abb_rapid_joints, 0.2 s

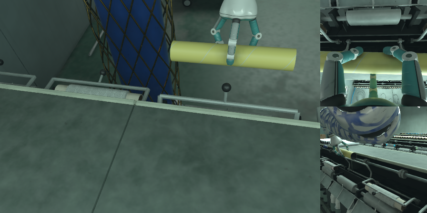R joints -31 27 -31 7 -34 -37 20, 456 534 1235, 41 -2 -91, 48 85 19, 62, tips 0 -37 146, 30 16 145, -41 22 147. Torso joints 777. Camera 1059 565 1767, -59 -25 -77, -25 96 -12
MoveAbsJ [-30.9,27.1,-30.7,7.1,-34.4,-37.4,19.7], vmax, fine, tool0;
g_MoveTo 62.2;
Set_thumb [0.0,-36.7,145.6];
Set_index [30.5,16.3,145.3];
Set_middle [-40.8,21.6,147.2];
Set_torso [777.3];

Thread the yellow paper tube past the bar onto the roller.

MoveAbsJ [-30.6,25.5,-30.6,5.7,-37.3,-35.1,23.3], vmax, fine, tool0;
g_MoveTo 47.4;
Set_thumb [0.0,-29.7,143.9];
Set_index [23.7,13.2,143.4];
Set_middle [-22.6,12.7,143.2];
